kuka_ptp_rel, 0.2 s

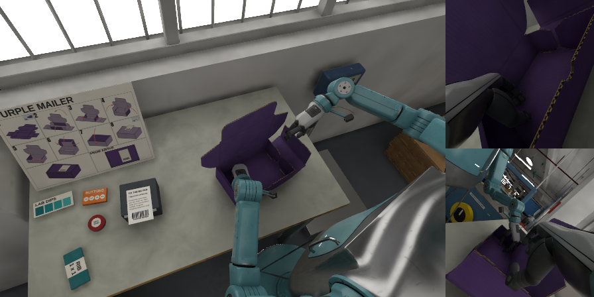R joints 38 46 -38 98 107 -65 -65, 430 -142 158, 2 40 -92, 3 92 40, 29, tips 16 16 107, 16 77 108, 6 44 74. L joints 17 13 -37 104 9 -68 13, 444 58 18, 2 -1 -100, -89 46 -3, 24, tips 15 -28 124, 21 -66 126, 4 -66 125. Torso joints 350. Base. Camera 194 362 881, 40 -34 -85, -58 -81 5

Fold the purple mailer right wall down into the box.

R: PTP_REL {A1 -3.41, A2 3.21, A3 4.83, A4 -4.23, A5 7.17, A6 -4.10, A7 -8.25}
R: GRIP(29.2)
L: GRIP(8.6)
